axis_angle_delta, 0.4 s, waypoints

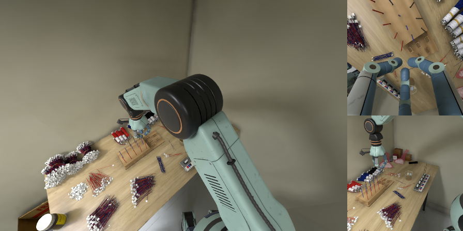R 444 363 193, -2 -1 -100, 89 -45 -1, 13, tips 0 -15 147, 13 7 146, -12 7 146. Base. Camera 49 206 796, 65 -3 -76, -5 -100 0

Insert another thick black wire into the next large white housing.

position: 0.4 10.1 -2.6; rotation: 0.02 -0.03 -1.00 23.2; thumb: 0.0 0.1 0.0; index: 0.0 0.0 0.0; middle: 0.0 0.0 0.0
base: 0.0 0.0 0.0
